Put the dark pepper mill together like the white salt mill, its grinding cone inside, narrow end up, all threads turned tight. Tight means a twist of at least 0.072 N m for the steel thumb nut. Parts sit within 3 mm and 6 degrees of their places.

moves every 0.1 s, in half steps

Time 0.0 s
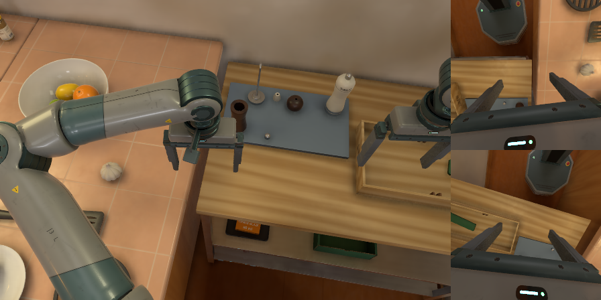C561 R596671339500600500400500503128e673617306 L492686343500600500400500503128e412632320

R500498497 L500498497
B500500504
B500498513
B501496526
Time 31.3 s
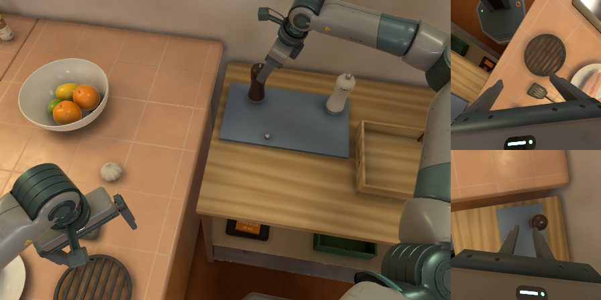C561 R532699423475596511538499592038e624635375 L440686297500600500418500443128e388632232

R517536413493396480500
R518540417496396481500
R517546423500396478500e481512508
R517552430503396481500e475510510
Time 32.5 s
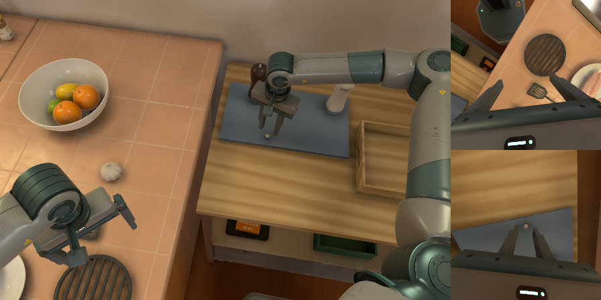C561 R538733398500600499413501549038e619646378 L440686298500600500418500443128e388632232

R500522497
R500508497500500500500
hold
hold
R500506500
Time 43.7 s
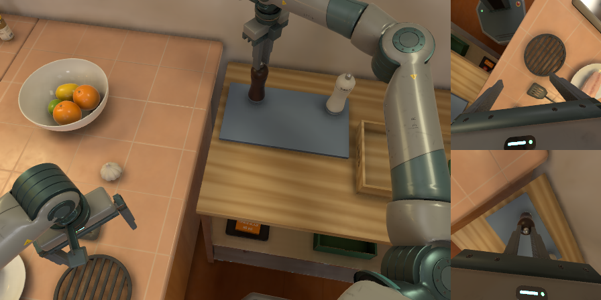C561 R531701438500600501575500566026e595632380 L440686297500600500418500443128e388632232

R500498497500364500500
R500498497500364500500
R500498497500364500500
R500498497499362498500
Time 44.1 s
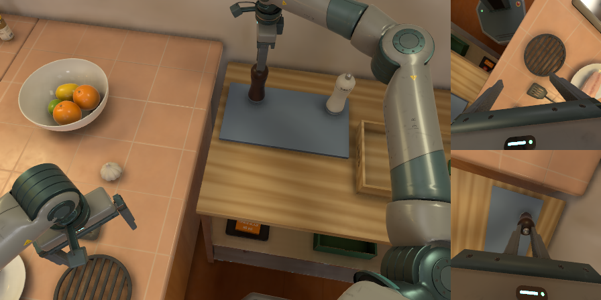C561 R531701438500600500494500600026e595633380 L440686297500600500418500443128e388632232

R500498497499362498500
R500496497500364500500
R500498497500364500500
R502498496500364500500e494508502
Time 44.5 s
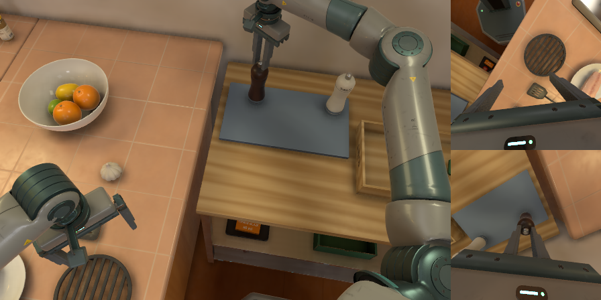C561 R531701438500600500423500564026e595635381 L440686297500600500418500443128e388632232

R500498497502364499500
R500496497502364499500
R500498497500364500500
R500498497499364498500
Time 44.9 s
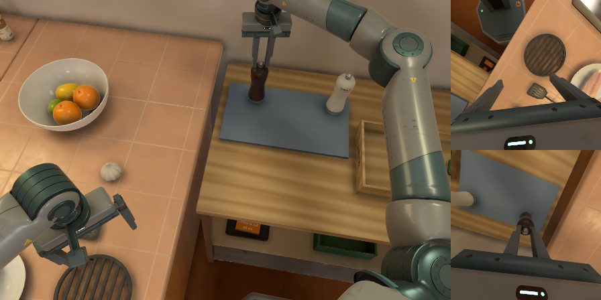C561 R531701438500600500401500488026e595636381 L440686297500600500418500443128e388632232

R502498499499370498500
R500498497500408500500e487500502
R500498497500452500500
hold
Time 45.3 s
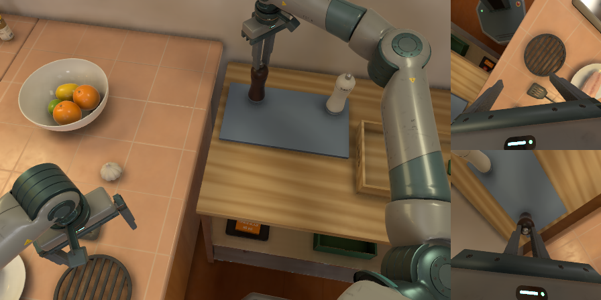C561 R531701438500600500419500442026e595636381 L440686297500600500418500443128e388632232

hold
hold
hold
R500498497500500500474
hold
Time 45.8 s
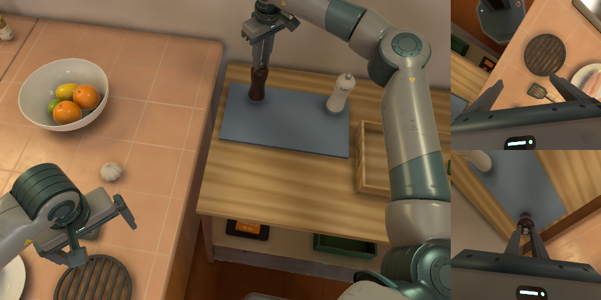C561 R531701438500600500419500441024e595636381 L440686297500600500418500443128e388632232

hold
hold
R500498497500524500500
R500500497500568500500
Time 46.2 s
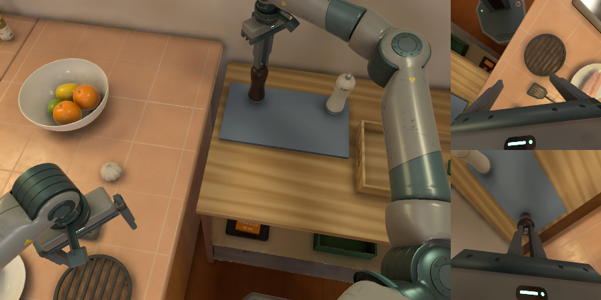C561 R531701438500600500415500448017e595636381 L440686297500600500418500443128e388632232

R500502497500606500500
R500504497500628500500
R500506497500634500500
R500506497500636500500
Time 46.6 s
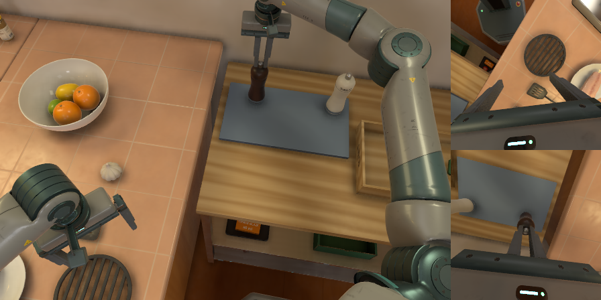C561 R531701438500600500400500509017e594636381 L440686297500600500418500443128e388632232

R500508497500636500500
R500508497500636500500e492494499
R500508497500638500500
R500508497500638500500
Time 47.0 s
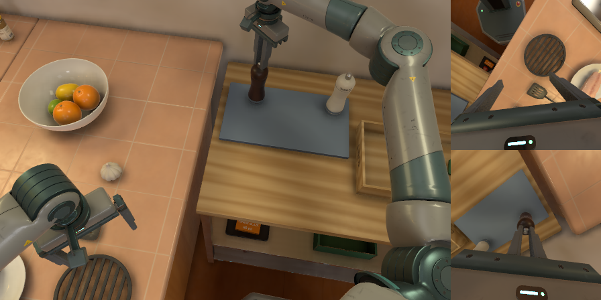C561 R531701438500600500438500578017e594634381 L440686297500600500418500443128e388632232

R500508497500638500500
R500508497501636502500
R502508496501636502500
R502508496501636502500e491492501
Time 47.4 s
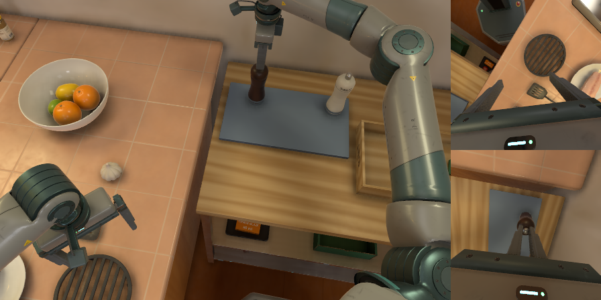C561 R531701438500600501524499597017e594633380 L440686297500600500418500443128e388632232

R502508499498636501500
R502508499498636501500
R500508497500638500500
R500508497501638502500
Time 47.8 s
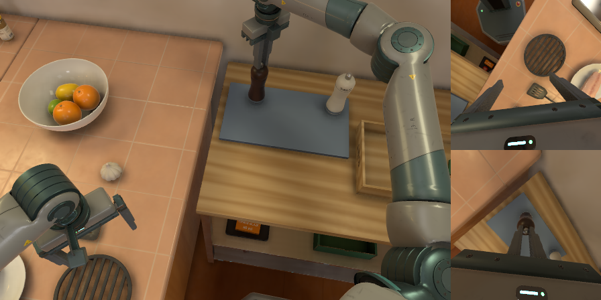C561 R531701438501600501587499549017e594631380 L440686297500600500418500443128e388632232

R500508497501636502500
R500508497501636502500
R500508497498636501500e489492498
R500508497498638501500
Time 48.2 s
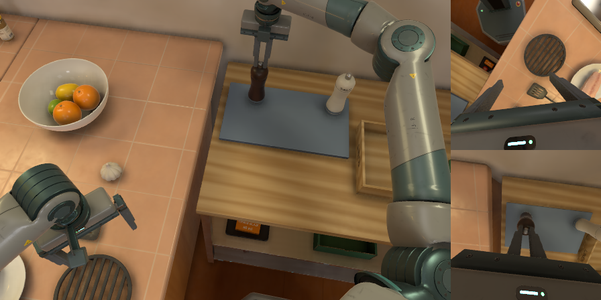C561 R531701438500600501596500471017e594630380 L440686297500600500418500443128e388632232

R500508497498638501500
R500508497500636500500
R500506497500636500500
R500504497500636500500
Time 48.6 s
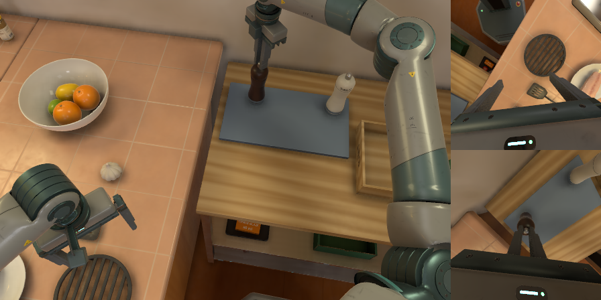C561 R531701438500600501553500415017e593627379 L440686297500600500418500443128e388632232

R500502497501636502500
R500500497501636502500e491488497
R500500497501612502510
R500500497500570500509
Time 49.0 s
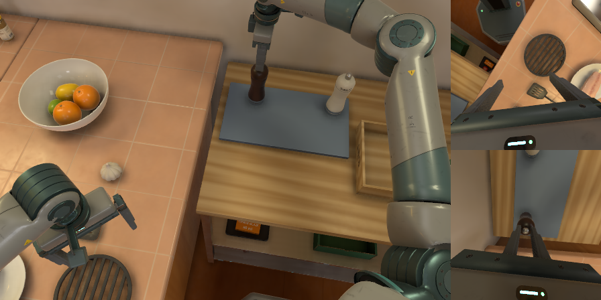C561 R531702438501600501473501404026e592625379 L440686297500600500418500443128e388632232

hold
hold
R503496498501478502500
R503496498500432500500
